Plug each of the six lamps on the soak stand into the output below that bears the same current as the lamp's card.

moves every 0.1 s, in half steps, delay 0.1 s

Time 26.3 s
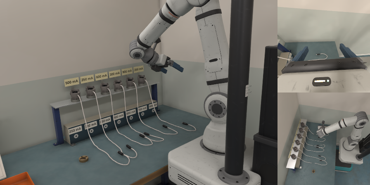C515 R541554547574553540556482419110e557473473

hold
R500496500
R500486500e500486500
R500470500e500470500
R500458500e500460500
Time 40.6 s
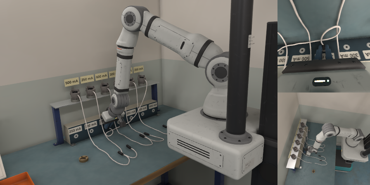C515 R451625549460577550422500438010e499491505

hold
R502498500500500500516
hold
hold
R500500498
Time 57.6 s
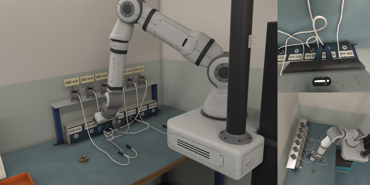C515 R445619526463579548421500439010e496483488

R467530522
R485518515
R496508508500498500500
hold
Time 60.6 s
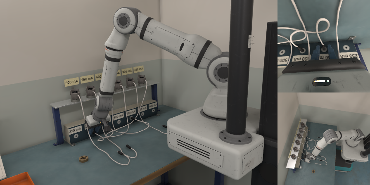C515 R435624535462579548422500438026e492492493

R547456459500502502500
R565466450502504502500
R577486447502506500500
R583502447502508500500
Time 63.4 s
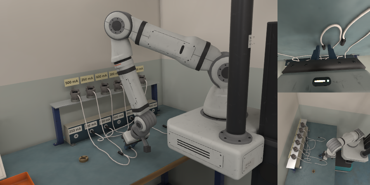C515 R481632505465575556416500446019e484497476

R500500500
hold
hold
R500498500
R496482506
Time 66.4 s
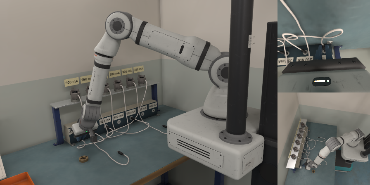C515 R422625517459575552422500438010e485497479

R487496517
R487498517
R487500515
R487500517
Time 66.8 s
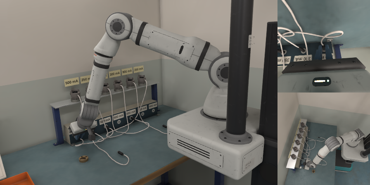C515 R419625520459575552422500438010e485498480

R485500521
R482498525
R485498521
hold
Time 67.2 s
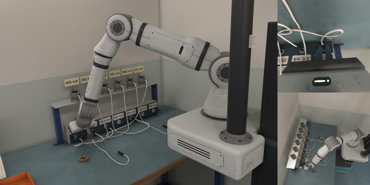C515 R418625522459576550422500437010e485499482

hold
R496498508
R502498500
R502498498
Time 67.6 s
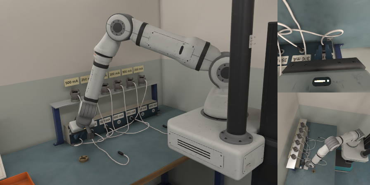C515 R418625522459576551422500438010e485498482

hold
hold
R502498498500500500516
hold
hold
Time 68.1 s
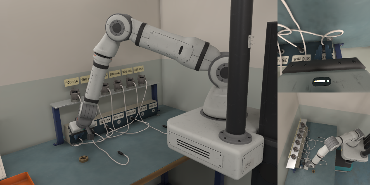C515 R418625522459575552422500438010e485498481

hold
hold
hold
R504492496
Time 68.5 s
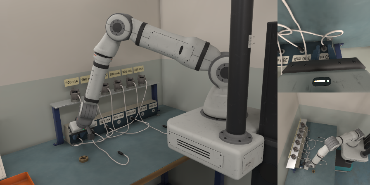C515 R418625522459575552422500438026e485498481

R511478489
R526466476
R542456463
R559462456
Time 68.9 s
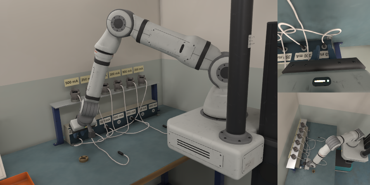C515 R421620519459575552422500438026e487494479

R575480453500500498500
R583498453498498498500
R585506455498498498500
R585510455498498498500
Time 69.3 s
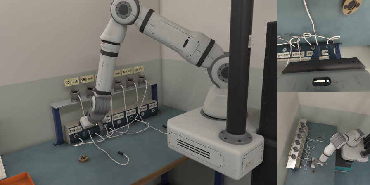C515 R436615509459575551422500437026e491484474

R585510453
R585510453498498498500
R585510453
R583510455498498498500
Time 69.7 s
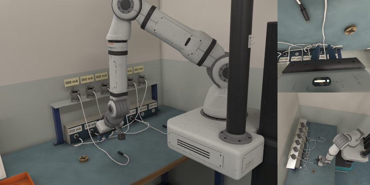C515 R455618499459576549423500436026e492481469

R577508459
R564508466
R548506475498498498500
R527504486
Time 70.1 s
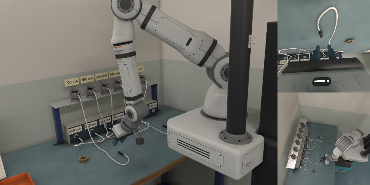C515 R471619490459577548424500435026e491481462

R510500495500500500500
hold
R500500500
hold
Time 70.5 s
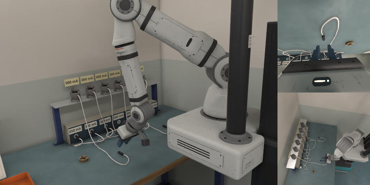C515 R475620488459578548424500435026e491482460

R498508502
R496522504
R494536508
R491548509
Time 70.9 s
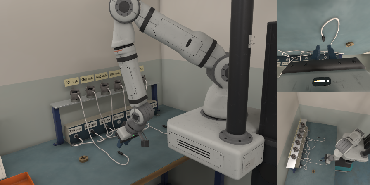C515 R475623489459578548424500435026e488486461

R489546509
R494534508500502500500
R498520504
hold
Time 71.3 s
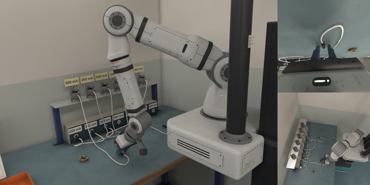C515 R473631490459578548424500435026e484494463

hold
hold
R500500500500500500474
hold
hold
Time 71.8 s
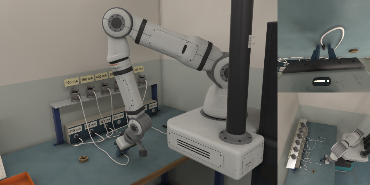C515 R473632490459577548424500435024e484495463

hold
hold
hold
R500490502
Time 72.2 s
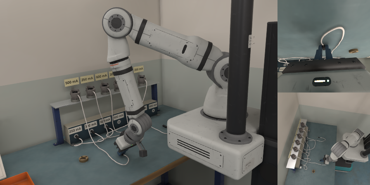C515 R473632490459577548424500435010e484495463

R502474504
R501454512
R501436522
R503438542
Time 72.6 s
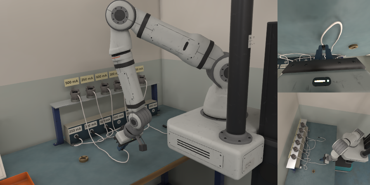C515 R473625492459578548424500435010e487489464

R506456566
R507476585500502500500
R506490595
R506498597502502502500
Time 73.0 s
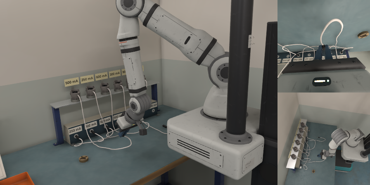C515 R474617508460578548423500436010e496478477

R506500597502502502500
R508500597
R508500597500502500500
R506502597500504500500
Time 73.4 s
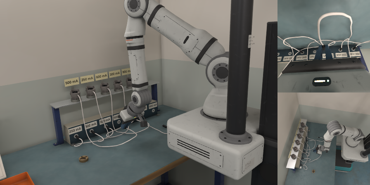C515 R476617532460577549423500437010e505479500

R502506596
R496516590
R485530579
R480534559
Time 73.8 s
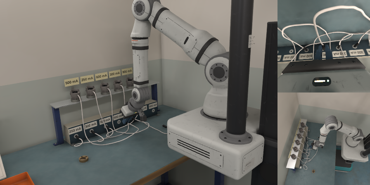C515 R475620550460577550422500438010e510481510

R482530537
R487518517
R496508506
hold
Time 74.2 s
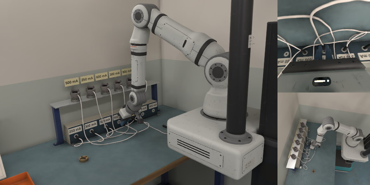C515 R472625557460577550422500438010e509489516

hold
hold
R496498506
R491496513
R487496517
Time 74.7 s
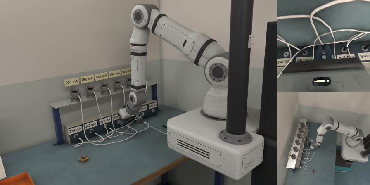C515 R471625557460577550422500438010e509489516

R487498517
R487500517
R487500517
R485498521
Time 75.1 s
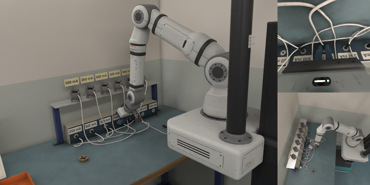C515 R469625561461577549422500438010e509489517

R482498525
R483496523
R483496523
hold
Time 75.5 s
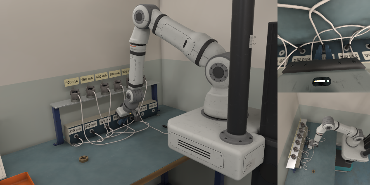C515 R468625562461579548422500438011e509489517

hold
R496500508
R502500500
R502500498
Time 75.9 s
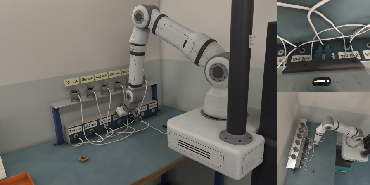C515 R468625562461578549422500438010e509489517

hold
hold
R502500498500500500516
hold
hold
